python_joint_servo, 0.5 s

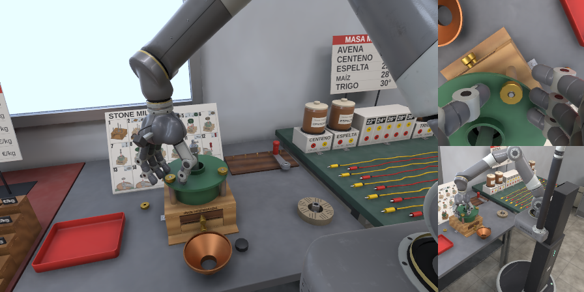R joints -22 33 26 97 -34 64 -20, 483 377 184, 0 0 -100, 54 84 0, 47, tips 0 -38 176, 30 33 178, 0 33 178, -30 33 178. Torso joints 769. Base. Camera -80 323 533, 89 -13 -44, -16 -99 -3
arm.servo_j([-0.382, 0.577, 0.458, 1.687, -0.601, 1.113, -0.344])
arm.gripper.move(0.047)
arm.move_thumb(0.000, -0.038, 0.176)
arm.move_index(0.030, 0.033, 0.178)
arm.move_middle(0.000, 0.033, 0.178)
arm.move_ring(-0.030, 0.033, 0.178)
torso.move(0.769)
base.move(0.000, 0.000, 0.000)

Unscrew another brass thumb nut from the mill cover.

arm.servo_j([-0.433, 0.592, 0.392, 1.641, -0.567, 1.129, -0.101])
arm.gripper.move(0.045)
arm.move_thumb(0.000, -0.035, 0.176)
arm.move_middle(0.000, 0.032, 0.178)
